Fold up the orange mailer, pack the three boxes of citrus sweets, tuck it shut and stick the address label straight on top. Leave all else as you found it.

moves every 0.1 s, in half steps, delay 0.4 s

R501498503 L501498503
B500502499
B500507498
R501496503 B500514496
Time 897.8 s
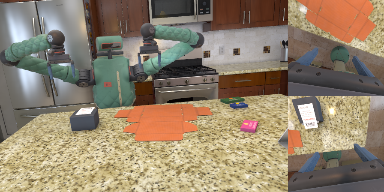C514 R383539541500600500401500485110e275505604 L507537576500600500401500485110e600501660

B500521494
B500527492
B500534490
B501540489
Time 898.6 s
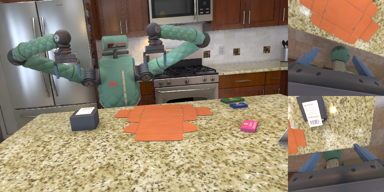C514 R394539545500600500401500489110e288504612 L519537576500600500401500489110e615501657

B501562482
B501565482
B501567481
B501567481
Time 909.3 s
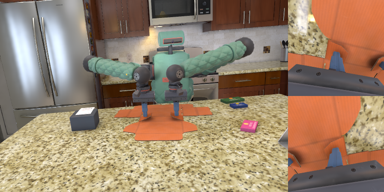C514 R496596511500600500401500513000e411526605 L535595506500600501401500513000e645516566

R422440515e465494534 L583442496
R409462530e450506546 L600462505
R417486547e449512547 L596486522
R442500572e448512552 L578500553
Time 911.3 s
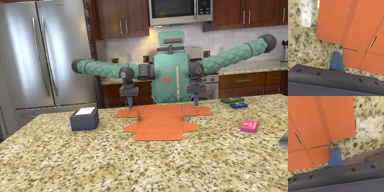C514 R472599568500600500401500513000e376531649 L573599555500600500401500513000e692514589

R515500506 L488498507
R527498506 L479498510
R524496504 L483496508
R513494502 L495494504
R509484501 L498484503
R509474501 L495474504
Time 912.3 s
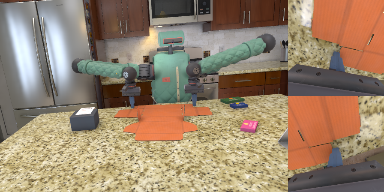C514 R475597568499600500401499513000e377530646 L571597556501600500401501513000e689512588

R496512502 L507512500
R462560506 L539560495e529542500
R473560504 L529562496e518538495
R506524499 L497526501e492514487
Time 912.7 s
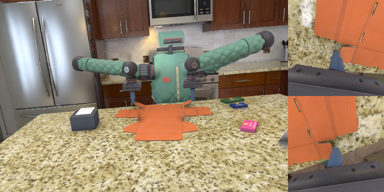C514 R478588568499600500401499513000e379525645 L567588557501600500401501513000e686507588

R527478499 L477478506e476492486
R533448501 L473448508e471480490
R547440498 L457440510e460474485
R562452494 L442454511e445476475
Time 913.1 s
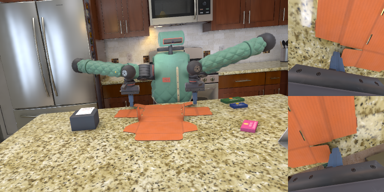C514 R474597568500600500401500513000e377530647 L571597556500600500401500513000e690512588

R577472490 L426474510e427480465
R588488487 L416490510e416486460
R582512490 L423512510e420498460
R567532495 L437530511e434512462
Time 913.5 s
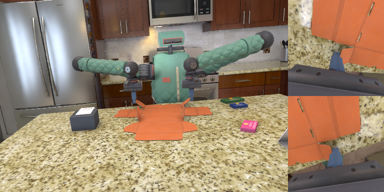C514 R482588568500600500401500513000e382524641 L564588557500600500401500513000e683506586

R544540499 L459540511e452520467
R529538500 L476538508e469522474
R516530501 L489530505
R509516501 L498516503
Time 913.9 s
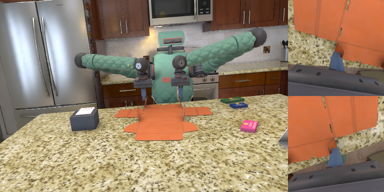C514 R496587565500600500401500513000e390520631 L549587558500600500401500513000e670503581

R497484501 L507486500
R483456503e493488514 L520456499
R453440509e475488541 L551440496
R423442513e456502562 L582444490
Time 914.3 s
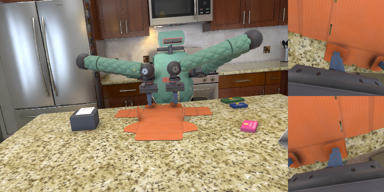C514 R503596565500600500401500513000e394522624 L542596560500600500401500513000e663506576

R405462505e449518567 L598464480
R399484492e456526557 L599486465
R401502474e466530542 L590502450
R403506461e474528531 L584506436
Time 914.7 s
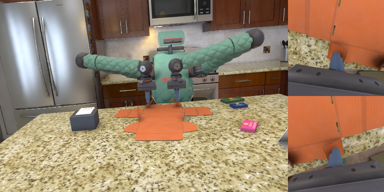C514 R496588565500600500401500513000e388520634 L549588559500600500401500513000e674504582

R409508455e482526519 L579508433
R409508453e485524514 L579508430
R411508454e489524509 L578510432
R415512454e493522503 L573514431
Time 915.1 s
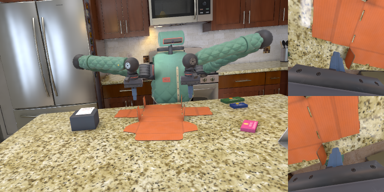C514 R478585563500600500401500513000e380524644 L567585552499600500401499513000e686508588

R436536456e501520488 L553536439
R458556459e506522477 L534556450
R479554474e507520476 L516554470
R494534491 L505534489
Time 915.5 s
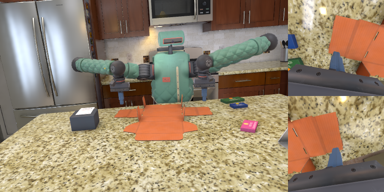C514 R458587553500600500401500513000e376529650 L583587537500600500401500513000e696513592

R503508502 L501510503
hold
hold
hold
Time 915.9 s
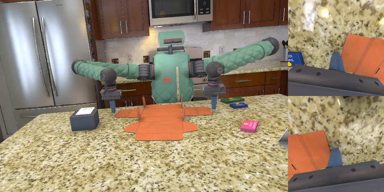C514 R447598544500600500401500513000e375534649 L591598526500600501401500513000e698520591

R516498501 L491498503
R527498499 L479498505
R524496500 L482496505
R512494501 L493494503
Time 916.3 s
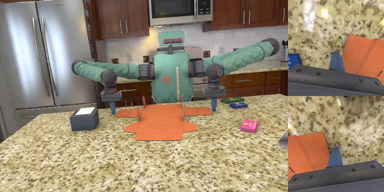C514 R448599545500600500401500513000e375534649 L591599526500600500401500513000e698520591

R508484503 L498484503
R509472501 L495472504
R516456501 L488456507e485484494
R526444501 L478446507e477476491
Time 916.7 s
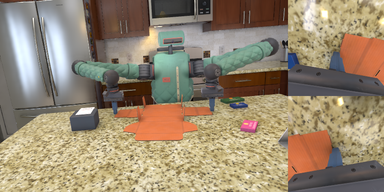C514 R451599545500600500401499513000e376533647 L588599527500600500401500513000e696520590

R538442497 L467444506e469476486
R539458495 L465458505
R499516502e503508492 L506518499
R454574507e483534518 L549574495
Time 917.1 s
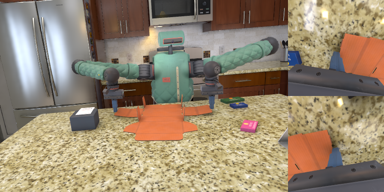C514 R452593544499600500401499513000e377530646 L587593527501600500401501513000e695516590

R467574506 L538574497
R504528501499500497500 L502530501501500503500
R524476500498500492500 L478478507500500507500
R530446501498500484500 L472446510502500516500e495496497
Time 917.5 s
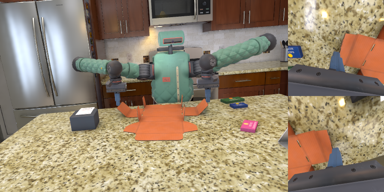C514 R455587544499600500401499513000e378528645 L585587527501600500401501513000e693514590

R550438498496500478500 L453440512503500524500e492496494
R569452494495500475500 L434454511504500527500
R582476490497500479500 L423478510503500521500
R583494489498500484500e524502454 L418494510502500516500
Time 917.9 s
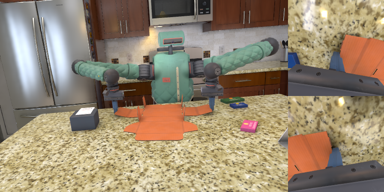C514 R452596544502600500401502513000e376532647 L587596527499600501401498513000e696519590

R562504491e523496460 L439504507
R532502500 L471502507
R477490509501500503500 L528492502498500499500
R429478515500500507500 L575478496497500493500e532500524
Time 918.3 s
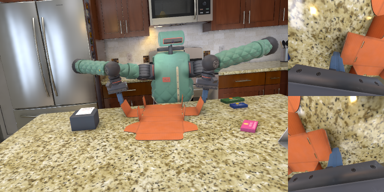C514 R466586543518598498403518513000e379531643 L573586529482598503403482513000e693519587

R412466515501500513500 L593468491499500487500e533490530
R430460518502500516500 L574458497498500484500
R485456536495500514500e496482517 L524450519500496490500
R540454559486502510510e496478519 L472446544504488498510
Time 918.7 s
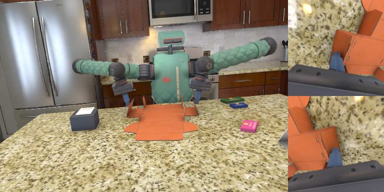C514 R467586542519598498403519513000e378531645 L572586529481598502403481513000e695518589

R573470571469502510509e492484526 L428460563514472505509
R580492571455502513515e489496527 L407480565523456509509
R584504572448502513500e493496522 L395492566527444511500
R585506570445502513508 L393498561525442512515
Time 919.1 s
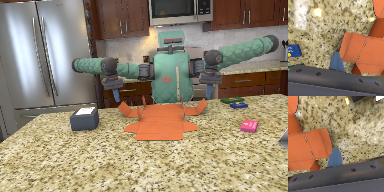C514 R459578548510599495401510513000e375528652 L581578531488599502401488511000e697513593

R587506571445502513500 L392498562527442514500e446488468
R585506567448502513504 L397498563527442514507e446484473
R557504541463502509500 L400496562527442514500e449486475
R528502516481500504500 L402496559525444512500e451488476
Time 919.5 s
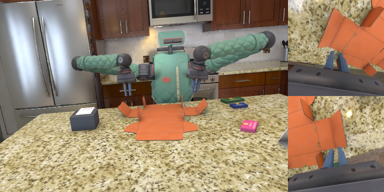C514 R473576561502595468401506512015e373527657 L565574542482598511403484482015e690509590

L435496538516464508500e465494484
hold
hold
hold
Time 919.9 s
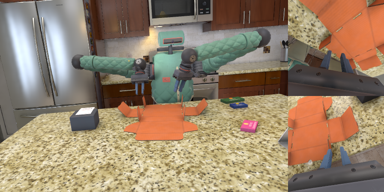C514 R489578574493576436401501513026e376524653 L540574557466592519425485436030e676503584

hold
hold
R501496503 L501496503
R502494504
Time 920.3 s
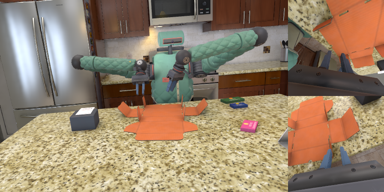C514 R489578574493576435401501512026e376524653 L534574560462590519432487428030e676502584

L503496502
hold
R504498501
hold
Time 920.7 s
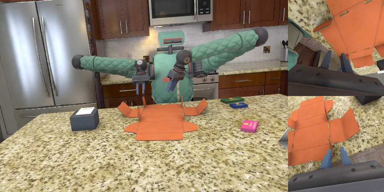C514 R489578574493576435401501512026e376524653 L534574560461590519432486428030e675502584

hold
hold
hold
hold
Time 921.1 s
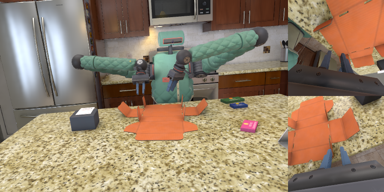C514 R489578574493576435401501512026e376524653 L534573560461590519432486428030e676502584

hold
B496500500
B485500500
B469500501
B458500501
B457500501
B466500500
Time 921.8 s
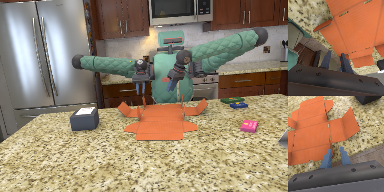C514 R489579574493576435401501512026e376524655 L534574560461590519432487428030e676502586

B481500500
hold
L500508486
hold
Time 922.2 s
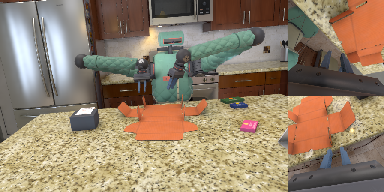C514 R492577593493575435401501512026e378524671 L537572579461590518432486428030e678502603

hold
hold
hold
hold
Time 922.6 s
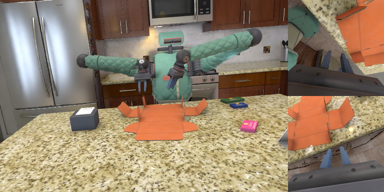C514 R492579592493576436401501512026e379524672 L537575578462590520432487428030e678503604

hold
hold
hold
hold
